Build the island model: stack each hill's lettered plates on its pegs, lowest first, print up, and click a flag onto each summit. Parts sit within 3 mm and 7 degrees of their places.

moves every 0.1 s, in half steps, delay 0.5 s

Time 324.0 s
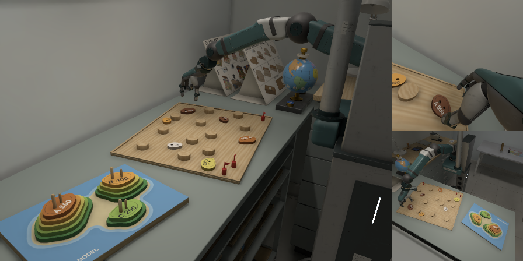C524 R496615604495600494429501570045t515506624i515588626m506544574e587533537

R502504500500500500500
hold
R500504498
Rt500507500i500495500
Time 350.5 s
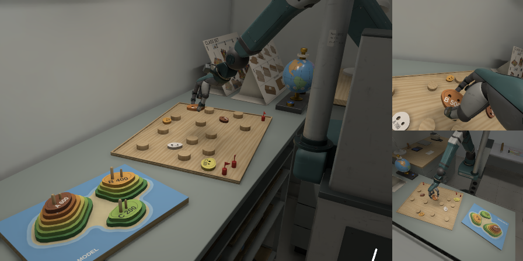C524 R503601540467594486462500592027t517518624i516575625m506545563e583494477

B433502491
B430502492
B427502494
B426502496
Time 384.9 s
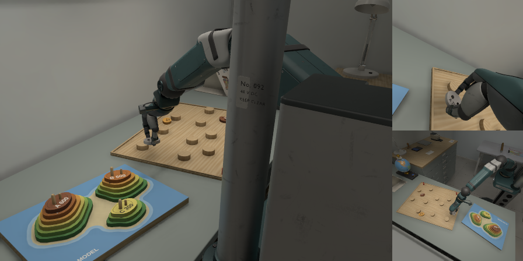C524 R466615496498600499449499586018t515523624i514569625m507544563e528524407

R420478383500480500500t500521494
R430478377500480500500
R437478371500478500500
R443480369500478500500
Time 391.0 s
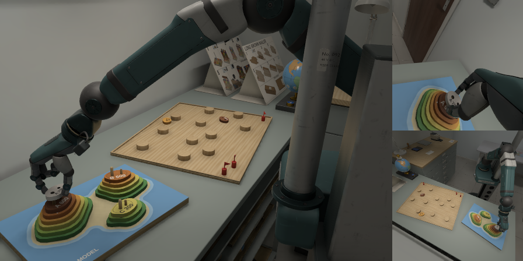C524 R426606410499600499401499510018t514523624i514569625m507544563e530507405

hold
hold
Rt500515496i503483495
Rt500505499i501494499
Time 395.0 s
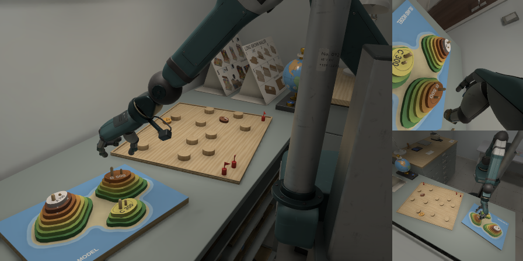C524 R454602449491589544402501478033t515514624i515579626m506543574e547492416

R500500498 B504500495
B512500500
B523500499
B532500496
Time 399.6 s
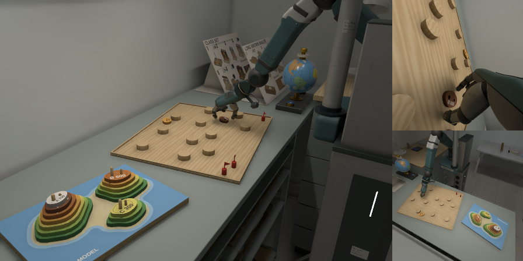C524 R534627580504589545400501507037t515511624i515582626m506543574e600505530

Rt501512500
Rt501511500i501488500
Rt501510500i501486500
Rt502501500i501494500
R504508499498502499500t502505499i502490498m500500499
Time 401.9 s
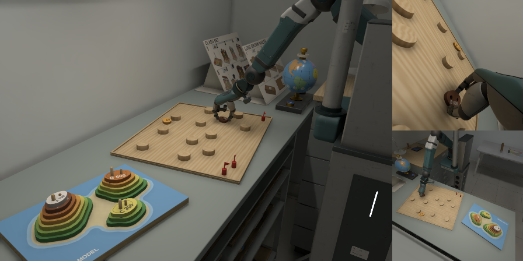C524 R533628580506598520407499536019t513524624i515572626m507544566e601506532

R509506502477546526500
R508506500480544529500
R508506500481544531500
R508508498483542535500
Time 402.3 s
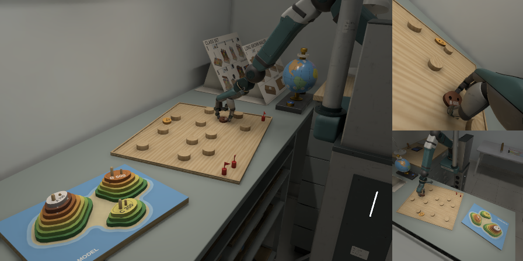C524 R533628581498600499423499563019t512524624i515572626m507544566e602506533

R508510498484540539500
R508510498487538540500
R508512498487534542500
R506510499491528539500
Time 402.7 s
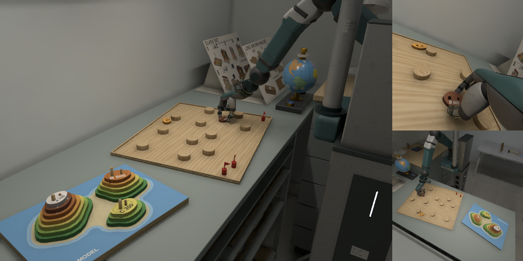C524 R534628581478597487446499584019t512524624i515572626m507545565e603506534

R506508499493520530500
R504506499498506509500t500505499
R500506500500496492500
R500504500501494487500
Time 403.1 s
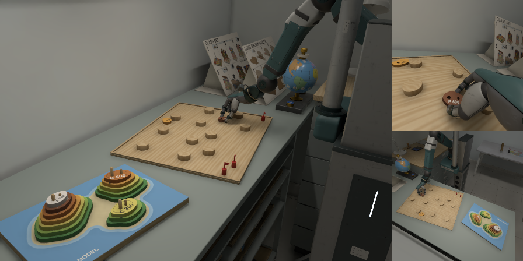C524 R534628581451586486472500596019t515524624i515572626m507545565e603507535

hold
hold
Rt499507498i500492498
Rt499514496i501486496
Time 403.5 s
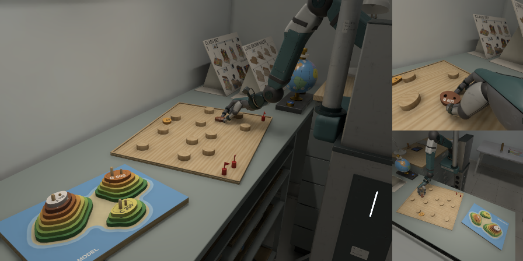C524 R534629581433574491485499599016t517526624i516569626m507545565e601510537

Rt500520494i502480494
Ri502480494m500500499
Rm500500498
Ri502480494
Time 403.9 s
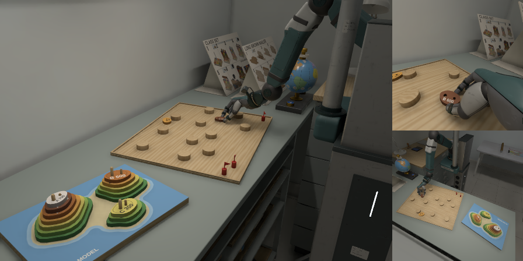C524 R534629581437577490482499598016t517526624i516569626m507545565e601510537

R501502498
R501480498
R502456501
R507436513500502498500t500516496i502483495m500501499
R514432525500506498500t499509498i501489498
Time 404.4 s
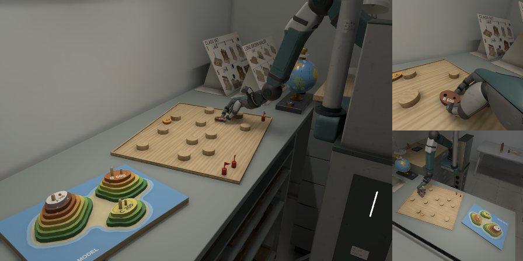C524 R534629581437577490483499598014t517528624i516568625m507545564e601510537

R524428552500512500500t499507498i501491498
R536426574500516500500t500508498
R543422589500518500500
R543426589500518500500
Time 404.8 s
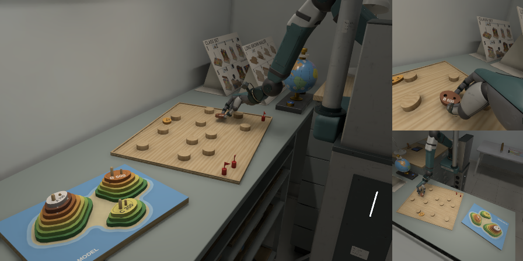C524 R535623582438578489483500598014t516527624i515568625m507545563e603507535

R536438576500514502500
R530454557500510500500
R517474531500506500500
R509490512
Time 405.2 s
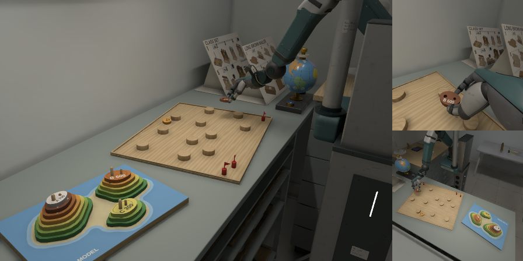C524 R540609593437578494491500600016t515526624i515568625m507546563e612498533

hold
hold
hold
hold
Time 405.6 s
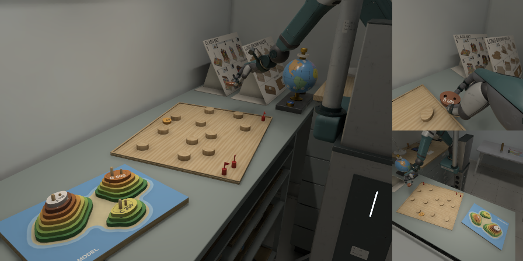C524 R546597607437577500500500600016t515526624i515568625m507546563e620493533

R500502500
hold
R500502498
hold
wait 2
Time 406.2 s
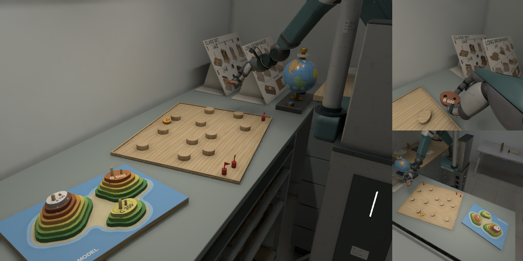C524 R547597608437577500501500600016t515526624i515568625m507546563e620493533

B498500500
B493500501
B485500502
B477500504
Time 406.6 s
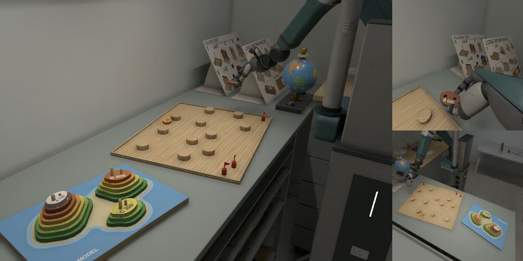C524 R547597608437577500501500600016t515526624i515568625m507546563e620493534

B469500505
B462500507
B454500508
B448499509
B442499510
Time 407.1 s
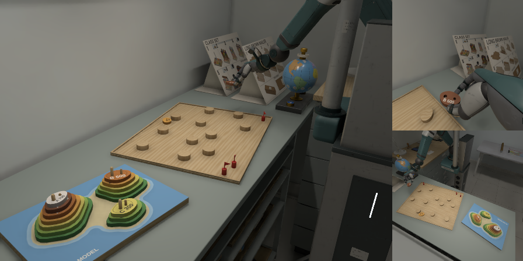C524 R545597606437577500501500600016t515526624i515568625m507546563e619493531

B437499510
B432499509
B429499510
B427499510
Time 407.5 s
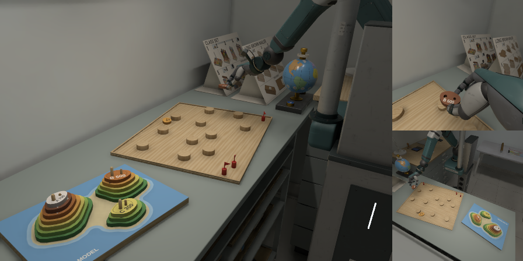C524 R537597594437577499499500600016t515526624i515568625m507546563e610493518

B425499511
B424499511
B423499511
B425499511
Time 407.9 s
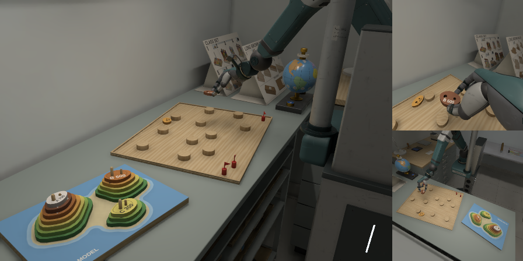C524 R519597566437577497496500600016t515526624i515568625m507546563e596493495

B426499511
B429499511
B432499510
B437500509
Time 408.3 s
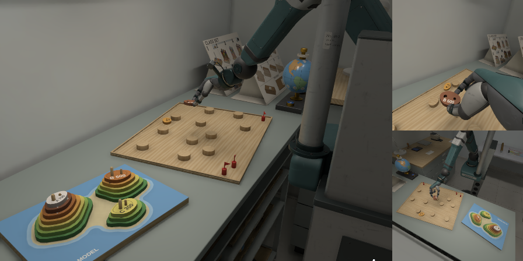C524 R503597540437577495493500600016t515526624i515568625m507546563e580493468

B442500508
B448500508
B453500509
B460500507
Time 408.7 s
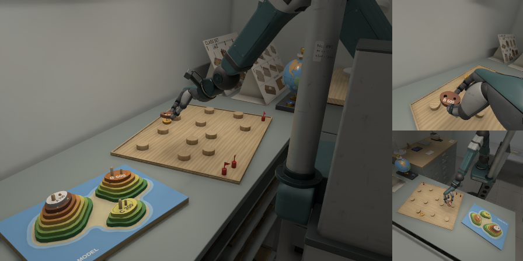C524 R483597505437577493490500599016t515526624i515568625m507546563e564493439

B467500506
B476500504
B484500503
B492500502
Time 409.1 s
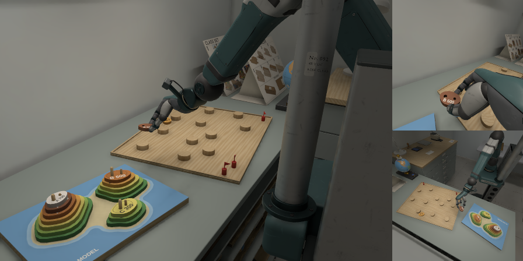C524 R471597483437577492487500599016t515526624i515568625m507546563e553493417

hold
hold
R492508467501492496500
R483518434501484494500
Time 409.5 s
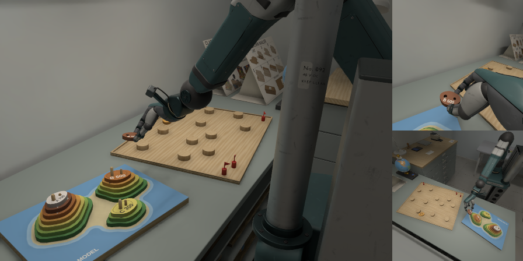C524 R462597465437577491486500599016t515526624i515568625m507546563e547493403

R479522419502480491500
R482518430502482491500
R488510456
R494504481500496498500
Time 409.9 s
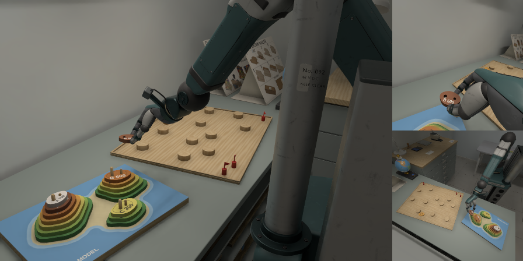C524 R461597463437577490485500599016t515526624i515568625m507546563e546493401

hold
hold
hold
hold
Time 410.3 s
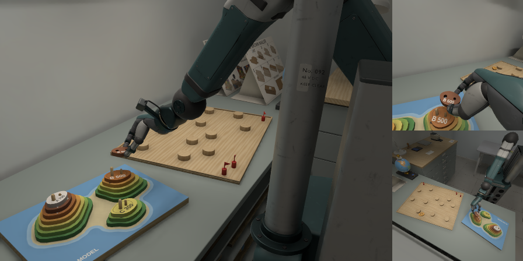C524 R458601450443581485474500596016t515526624i515568625m507546562e543492397

R500498498
hold
hold
hold
hold
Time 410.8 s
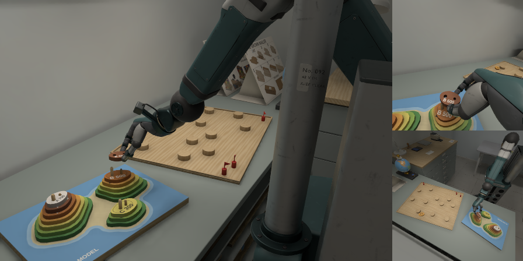C524 R458602447444581483472500596016t515526624i515568625m507546562e543492397

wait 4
R491510496502496500500
R486522491503494497500
R488526493
R495524497
R500518500
R500518500
hold
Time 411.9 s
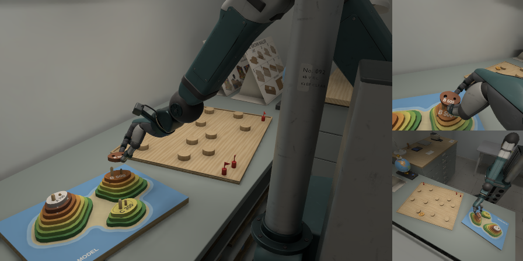C524 R457603447445582483470500596016t515526624i515568625m507546562e542493397

hold
hold
R500510500
R500518500
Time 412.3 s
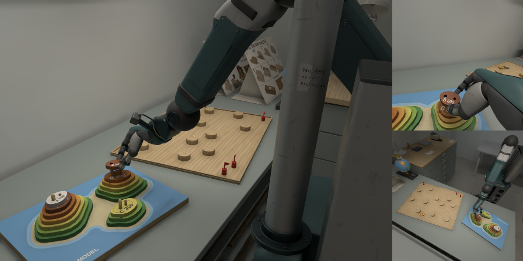C524 R455607446446582483469500595016t515526624i515568625m507546562e539496398

R500522500
R500520500
R502512500
hold
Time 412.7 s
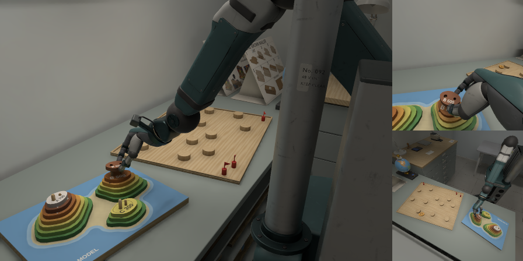C524 R455608446445582483469500595016t515526624i515568625m507546562e539496399

hold
R500500500
Rt501507499i501494499
Rt500502500i500498500
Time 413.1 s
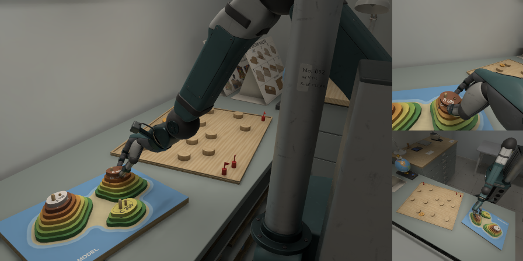C524 R455612446445582483469500595016t515526624i515568625m507546562e537498400

Rt500499500i500501500
Rt500497500i500503500
Rt500495500i500505500
Rt500488500i500512500m500499505
Ri500509500m500499506
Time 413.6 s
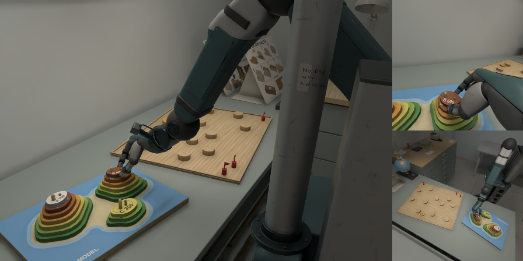C524 R455613446446582483469500595016t515526624i515568625m507546562e536499400

Rt501493500m500500506
Rm500500506
Rm500499505
R500496500502498500500m500499504
